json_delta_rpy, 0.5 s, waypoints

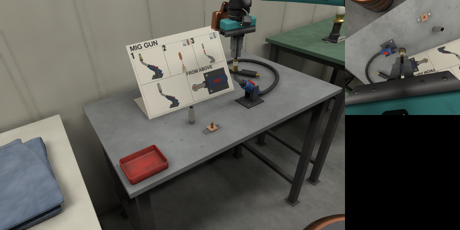R 680 91 235, 1 0 -100, 21 98 0, 8. Camera 33 687 577, 74 -37 -57, -49 -87 -8

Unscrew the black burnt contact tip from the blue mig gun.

{"arm": {"position": {"x": -1.8, "y": -0.1, "z": -0.1}, "rotation": {"roll": 0.1, "pitch": 0.5, "yaw": 73.9}, "grip": 0.00}}
